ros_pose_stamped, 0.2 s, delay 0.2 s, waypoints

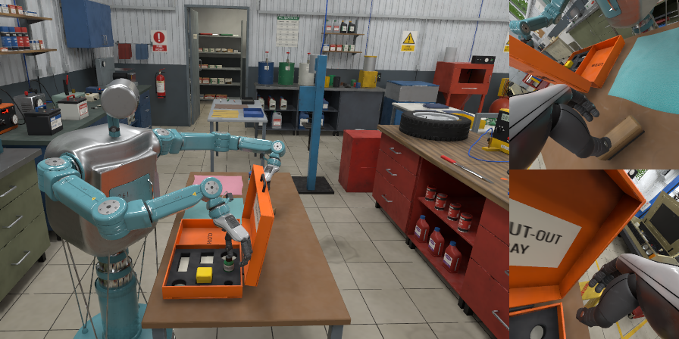R 656 -80 957, 0 0 -100, 97 -24 0, 41, tips 15 19 124, 21 74 126, 4 74 125. L 460 502 902, 0 0 -100, -4 100 0, 41, tips 16 -21 124, 21 -76 125, 4 -78 125. Base. Camera 1126 -889 1580, -43 83 -34, 88 47 3
right_pose: {position: {x: 0.6562, y: -0.0799, z: 0.9570}, orientation: {x: 0.788, y: 0.616, z: 0.001, w: 0.000}}
right_gripper: {position: 0.0409}
right_thumb: {thumb_x: 0.0155, thumb_y: 0.0185, thumb_z: 0.1244}
right_index: {index_x: 0.0208, index_y: 0.0745, index_z: 0.1256}
right_middle: {middle_x: 0.0037, middle_y: 0.0744, middle_z: 0.1250}
left_pose: {position: {x: 0.4603, y: 0.5021, z: 0.9020}, orientation: {x: 0.020, y: -1.000, z: 0.001, w: 0.000}}
left_gripper: {position: 0.0414}
left_thumb: {thumb_x: 0.0158, thumb_y: -0.0205, thumb_z: 0.1238}
left_index: {index_x: 0.0209, index_y: -0.0756, index_z: 0.1250}
left_middle: {middle_x: 0.0044, middle_y: -0.0783, middle_z: 0.1247}
base: {forward: 0.0000, left: 0.0000, turn_left: 0.000}

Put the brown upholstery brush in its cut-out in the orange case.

right_pose: {position: {x: 0.6561, y: -0.0793, z: 0.9573}, orientation: {x: 0.790, y: 0.614, z: 0.000, w: 0.002}}
right_gripper: {position: 0.0418}
right_thumb: {thumb_x: 0.0155, thumb_y: 0.0186, thumb_z: 0.1244}
right_index: {index_x: 0.0217, index_y: 0.0748, index_z: 0.1256}
right_middle: {middle_x: 0.0037, middle_y: 0.0751, middle_z: 0.1259}
left_pose: {position: {x: 0.4603, y: 0.5021, z: 0.8400}, orientation: {x: 0.021, y: -1.000, z: 0.000, w: -0.001}}
left_gripper: {position: 0.0473}
left_thumb: {thumb_x: 0.0152, thumb_y: -0.0155, thumb_z: 0.1246}
left_index: {index_x: 0.0210, index_y: -0.0787, index_z: 0.1254}
left_middle: {middle_x: 0.0044, middle_y: -0.0783, middle_z: 0.1257}
base: {forward: 0.0000, left: -0.0006, turn_left: -0.001}
